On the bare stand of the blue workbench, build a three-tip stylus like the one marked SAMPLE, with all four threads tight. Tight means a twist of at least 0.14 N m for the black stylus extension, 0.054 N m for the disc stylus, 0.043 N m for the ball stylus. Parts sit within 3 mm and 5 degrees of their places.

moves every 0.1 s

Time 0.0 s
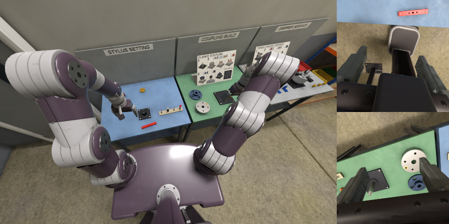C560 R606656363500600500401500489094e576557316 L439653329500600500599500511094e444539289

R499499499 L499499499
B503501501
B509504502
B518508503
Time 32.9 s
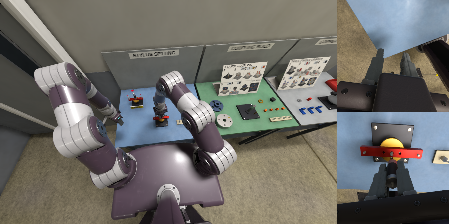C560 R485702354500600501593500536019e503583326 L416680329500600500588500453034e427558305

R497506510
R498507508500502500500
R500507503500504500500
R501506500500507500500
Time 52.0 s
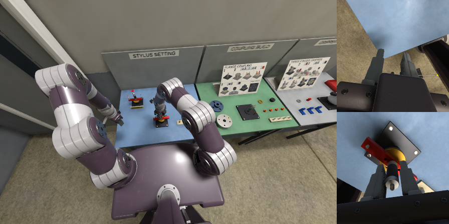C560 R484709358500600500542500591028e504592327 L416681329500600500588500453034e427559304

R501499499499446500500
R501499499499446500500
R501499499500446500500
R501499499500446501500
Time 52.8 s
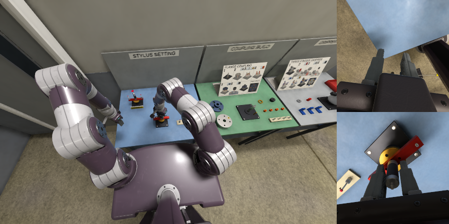C560 R483709358500600500405500532028e504592327 L416681329500600500588500453034e427559304

R501499499500446500500
R501499499499446500500
R501499499499445500500
R501499500500446501500
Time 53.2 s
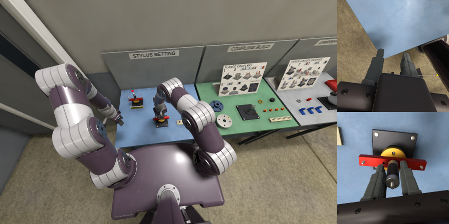C560 R483709358500600500413500451028e504592327 L416681329500600500588500453034e427559304

R501499500500446501500
R502499499500446500500
R501499499500446500500
R501499499500446500500
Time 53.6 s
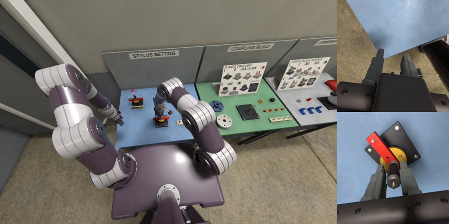C560 R483708358500600500478500403028e504592327 L416681329500600500588500453034e427559304

R501500499500445500500
R501499499500446500500
R501499499500446500500
R501499499500446500500
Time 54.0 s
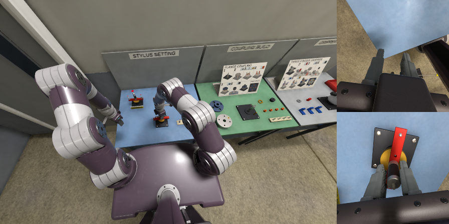C560 R484709358500600500558500419028e504592327 L416681329500600500588500453034e427559304

R501499499500446500500
R501499499499446500500
R501499499499446500500
R501499499500446501500
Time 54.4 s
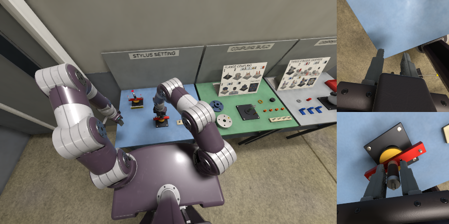C560 R483708358501600500599499488028e504592327 L416681329500600500588500453034e427559304

R501499499500446501500
R502499499500458500500
R501499499500480500500
hold
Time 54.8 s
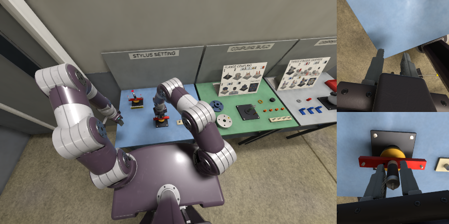C560 R483708358501600500593499537028e504592327 L416681329500600500588500453034e427559304

hold
hold
R501499500500500501472
hold
hold
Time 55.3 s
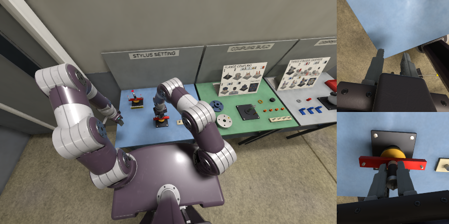C560 R484708358500600500593500537019e504592327 L416681329500600500588500453034e427559304

hold
R501499499500513500500
R501499499501535500500
R501499499501550500500
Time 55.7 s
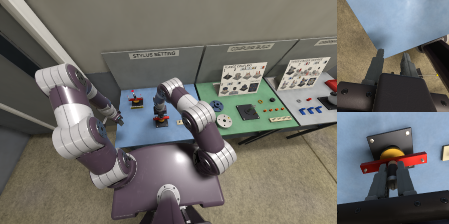C560 R483708358500600500600500502019e504592327 L416681329500600500588500453034e427559304

R501499499501554500500
R501499499501554499500
R501499499501554499500
R501499500501554499500
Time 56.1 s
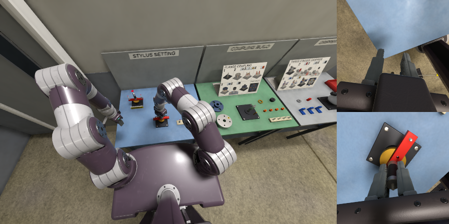C560 R483709358499600500568500427019e504592327 L416681329500600500588500453034e426559304

R501499500501554499500
R500499500501554499500
R500499500500554499500
R500499500500554499500
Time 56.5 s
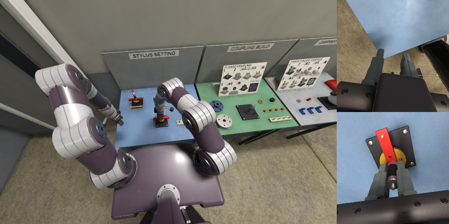C560 R483709358499600500491500400019e504592327 L416681329500600501588500453034e426559305

R500499500500554499500
R500499500500554499500
R500499501500554499500
R500499501500554499500
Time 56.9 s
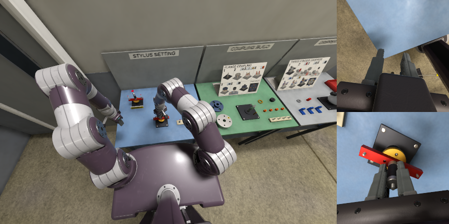C560 R484709358500600500420500440019e504592327 L416681329500600501588500453034e426559305

R501499501500554499500
R501499501500554499500
R501499501500554499500e498499503 Le500500499
R501499501500554499500
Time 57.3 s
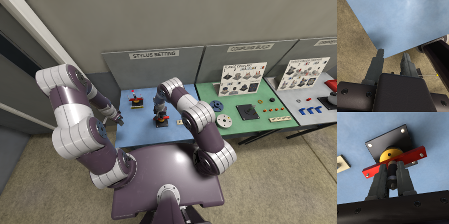C560 R484709358500600500402500519019e504592328 L416681329500600500588500453034e427559305

R501499501500554499500
R501499501500554499500
R502499501500554499500
R502499501500554499500
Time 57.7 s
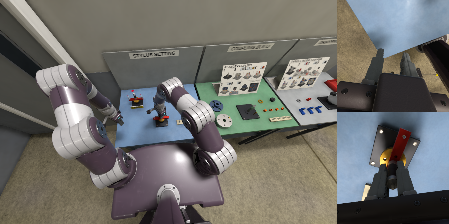C560 R483709358500600500449500586019e504592328 L416681329500600500588500453034e427559305

R502499501500554499500
R502499501500554499500
R502499500500554499500
R502499500500554499500
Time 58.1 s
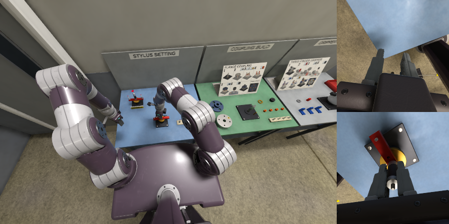C560 R483709358500600500529500596019e504592328 L416681329500600500588500453034e427559304

R502499500500554499500
R502499500500542499514
R502499500500519499509
hold
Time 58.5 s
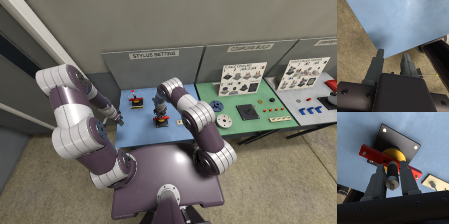C560 R483709358500600500571500571028e504592327 L416681329500600500588500453034e427559304

R502499498500500500500
R501499498500488500500
R501499499500465500500
R501499499500450500500
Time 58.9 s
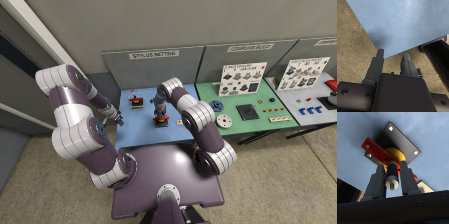C560 R483709358500600500542500591028e504592327 L416681329500600500588500453034e427559304

R501499499500446500500
R501499499499446500500
R501499499499446500500
R502499499500446500500
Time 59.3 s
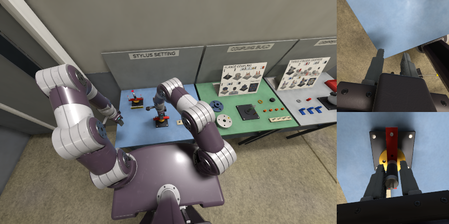C560 R483709358501600500460500592028e504592327 L416681329500600500588500453034e427559304

R501499499500447501500
R501499499499446501500
R501499499500446500500
R501499499500446500500
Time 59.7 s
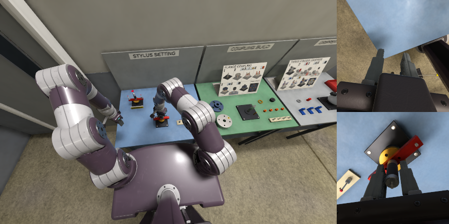C560 R483709358500600500405500532028e504592327 L416681329500600500588500453034e427559304

R501499499499445500500
R501499499499446500500
R501499499500447500500
R501499499500446500500
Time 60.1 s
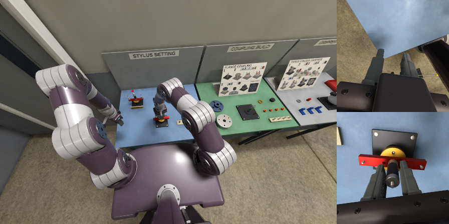C560 R483709358500600500412500452028e504592327 L416681329500600500588500453034e427559304

R502500499500446500500
R501500499500446501500
R501499499499446500500
R501498499500446500500
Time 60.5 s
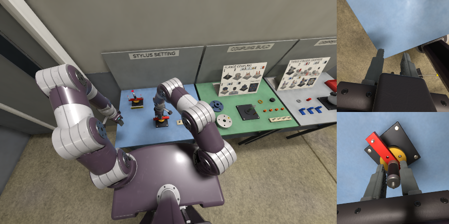C560 R483709358500600500477500403028e504592327 L416681329500600500588500453034e427559304

R501499499500445500500
R501499499500446500500
R501499499500446500500
R501499499500446500500
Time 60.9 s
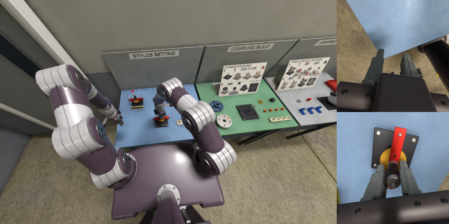C560 R483709358501600500558500418028e504592327 L416681329500600500588500453034e427559304

R501499499499446501500
R501499500499446501500
R502499500500446500500
R502499499500447500500
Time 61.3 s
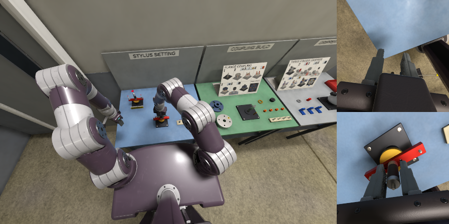C560 R484709358501600500599499488028e504592327 L416681329500600500588500453034e427559304

R501499499500446501500
R501499499500458501500
R501499499500481500500
hold
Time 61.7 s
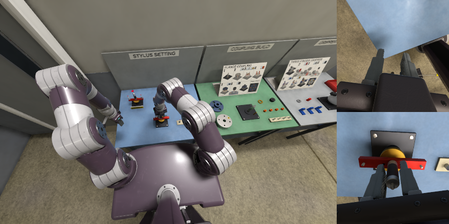C560 R484709358501600500593500536028e504592327 L416681329500600500588500453034e427559304

hold
R501500499500500500472
hold
hold
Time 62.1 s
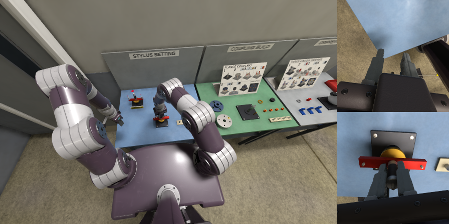C560 R484709358501600500593499536019e504592327 L416681329500600500588500453034e427559304

hold
R501499499501504500500
R501499499501522500500
R501499499501542500500
